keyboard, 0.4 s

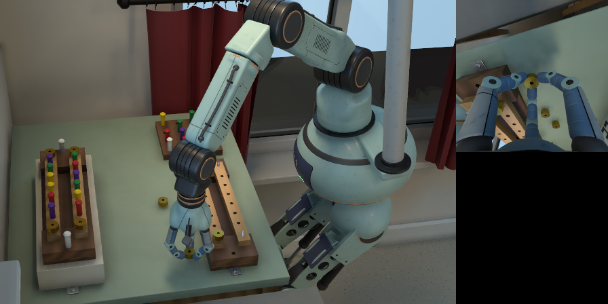R -27 1114 1147, 0 100 0, -85 0 53, 20, tips 0 -18 146, 15 9 145, -15 9 146. Base. Camera 1155, 3 59 81, 100 -5 0

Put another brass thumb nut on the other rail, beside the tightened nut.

> d42 r45 w17 q11 x15 thumb 0 2 -1 index -2 -2 -2 middle 2 -2 -1
